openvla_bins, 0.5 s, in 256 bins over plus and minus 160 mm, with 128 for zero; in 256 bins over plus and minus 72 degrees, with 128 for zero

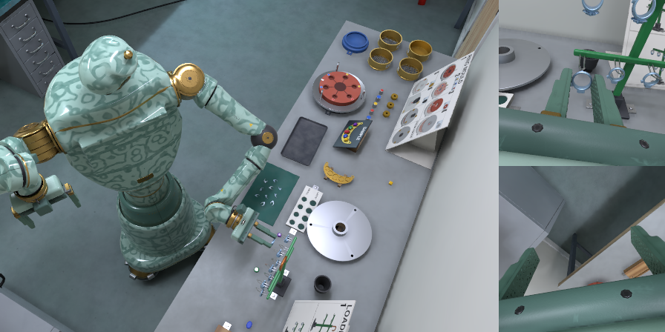R -504 121 1095, -1 52 86, 87 -42 26, 110. L 70 246 1400, 87 49 -7, -48 79 -38, 24. Base. Camera 1454, 1 -52 -86

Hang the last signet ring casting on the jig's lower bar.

128 128 128 128 128 128 255 129 128 129 128 128 128 0 128 128 128
